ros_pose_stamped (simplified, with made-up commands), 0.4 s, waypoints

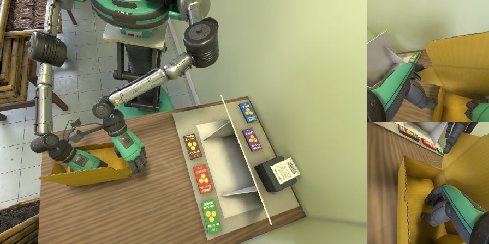R 614 -45 858, 0 2 -100, 33 94 2, 26, tips 16 26 125, 21 67 125, 4 67 125, -12 68 121, -27 70 109. L 612 96 987, 24 -9 -97, -58 -81 -7, 67, tips 15 -6 124, 21 -88 125, 4 -89 125, -12 -88 122, -27 -90 109. Base. Camera 711 230 1606, -42 7 -91, -9 99 12
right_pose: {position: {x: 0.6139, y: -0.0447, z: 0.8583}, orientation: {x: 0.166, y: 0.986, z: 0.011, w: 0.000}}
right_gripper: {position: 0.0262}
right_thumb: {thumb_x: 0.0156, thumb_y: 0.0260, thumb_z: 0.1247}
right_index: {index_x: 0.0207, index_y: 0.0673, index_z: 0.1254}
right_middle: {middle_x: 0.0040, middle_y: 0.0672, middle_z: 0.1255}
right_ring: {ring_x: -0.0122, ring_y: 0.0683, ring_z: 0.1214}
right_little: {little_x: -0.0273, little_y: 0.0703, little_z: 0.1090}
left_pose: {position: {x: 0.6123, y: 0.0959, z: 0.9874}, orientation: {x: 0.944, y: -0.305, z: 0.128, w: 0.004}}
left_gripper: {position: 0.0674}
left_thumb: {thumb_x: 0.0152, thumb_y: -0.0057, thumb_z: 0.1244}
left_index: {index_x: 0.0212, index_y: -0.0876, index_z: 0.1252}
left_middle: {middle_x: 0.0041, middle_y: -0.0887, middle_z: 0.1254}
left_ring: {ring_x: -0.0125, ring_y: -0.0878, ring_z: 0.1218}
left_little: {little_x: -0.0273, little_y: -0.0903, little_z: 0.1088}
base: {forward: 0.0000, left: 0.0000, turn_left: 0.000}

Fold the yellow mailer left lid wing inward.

right_pose: {position: {x: 0.6142, y: -0.0450, z: 0.8469}, orientation: {x: 0.166, y: 0.986, z: 0.017, w: 0.000}}
right_gripper: {position: 0.0113}
right_thumb: {thumb_x: 0.0096, thumb_y: 0.0312, thumb_z: 0.1227}
right_index: {index_x: 0.0207, index_y: 0.0674, index_z: 0.1254}
right_middle: {middle_x: 0.0039, middle_y: 0.0671, middle_z: 0.1255}
right_ring: {ring_x: -0.0122, ring_y: 0.0691, ring_z: 0.1214}
right_little: {little_x: -0.0274, little_y: 0.0701, little_z: 0.1090}
left_pose: {position: {x: 0.5837, y: 0.0751, z: 0.9817}, orientation: {x: 0.946, y: -0.304, z: 0.107, w: 0.030}}
left_gripper: {position: 0.0667}
left_thumb: {thumb_x: 0.0153, thumb_y: -0.0057, thumb_z: 0.1245}
left_index: {index_x: 0.0212, index_y: -0.0877, index_z: 0.1252}
left_middle: {middle_x: 0.0040, middle_y: -0.0867, middle_z: 0.1255}
left_ring: {ring_x: -0.0124, ring_y: -0.0875, ring_z: 0.1217}
left_little: {little_x: -0.0273, little_y: -0.0903, little_z: 0.1089}
base: {forward: 0.0001, left: 0.0000, turn_left: 0.000}
